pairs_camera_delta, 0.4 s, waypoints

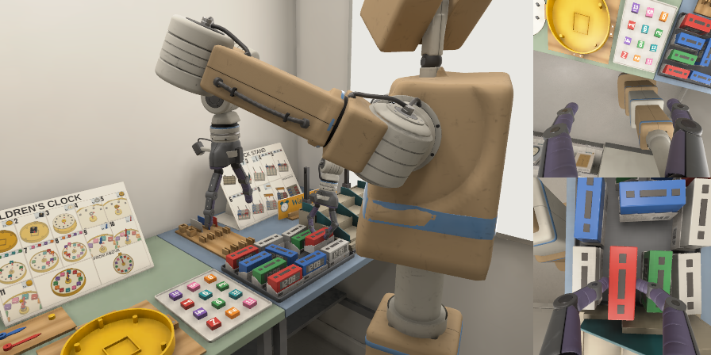R 179 187 1310, -16 98 10, -70 -18 69, 34, tips 0 -25 146, 0 25 146. L -78 65 834, 4 96 28, 50 -26 83, 126, tips 0 75 146, 0 -74 147. Base. Camera 636, -3 -96 -29

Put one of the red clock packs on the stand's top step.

R: position x=+5 y=-76 z=-24 rotation rx=-0.5 ry=+0.5 rz=-0.1 grip=-15 thumb thumb_x=+0 thumb_y=+12 thumb_z=-4 index index_x=+0 index_y=-18 index_z=-6 | L: position x=+0 y=+0 z=-1 rotation rx=+0.1 ry=+0.0 rz=+0.0 | base forward=+0 left=+0 turn_left=+0.0
